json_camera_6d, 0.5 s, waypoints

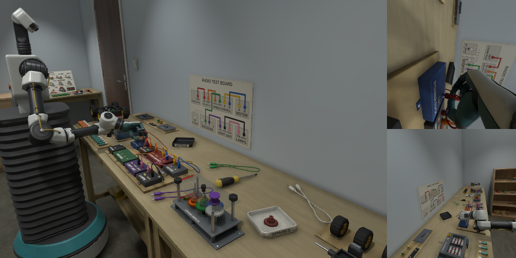R -263 61 1392, 68 68 -27, 61 -33 72, 0, tips 17 36 106, 18 57 108, 7 45 62, -10 43 56, -22 42 51. Base. Camera 533, -3 -95 -31
{"arm": {"position": [-0.263, 0.061, 1.392], "rotation": [-0.398, 0.657, 0.640, 0.614, -0.328, 0.718], "gripper": 0.000, "thumb": [0.017, 0.036, 0.106], "index": [0.018, 0.057, 0.108], "middle": [0.007, 0.045, 0.062], "ring": [-0.010, 0.043, 0.056], "little": [-0.022, 0.042, 0.051]}, "base": [0.000, 0.000, 0.000]}

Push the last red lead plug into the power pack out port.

{"arm": {"position": [-0.267, 0.063, 1.396], "rotation": [-0.369, 0.687, 0.626, 0.611, -0.328, 0.721], "gripper": 0.000, "thumb": [0.022, 0.059, 0.090], "index": [0.024, 0.035, 0.091], "middle": [0.007, 0.045, 0.062], "ring": [-0.010, 0.044, 0.056], "little": [-0.022, 0.042, 0.051]}, "base": [0.000, 0.000, 0.000]}
